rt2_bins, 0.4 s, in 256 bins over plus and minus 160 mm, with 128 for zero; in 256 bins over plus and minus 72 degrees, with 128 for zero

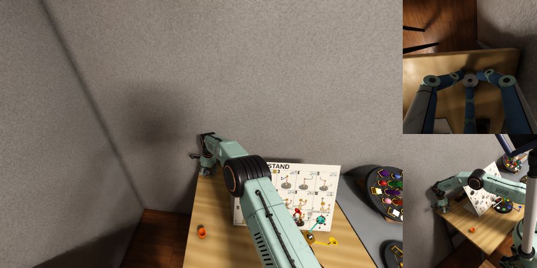R 616 256 14, 0 0 -100, 83 -56 0, 28, tips 0 -21 146, 20 11 146, -19 11 146. Base. Camera 57 221 733, 79 10 -61, 12 -99 0

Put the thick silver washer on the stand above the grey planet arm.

0 128 128 135 128 128 127 234 128 128 128 127 127 127 128 127 128 128 128 128
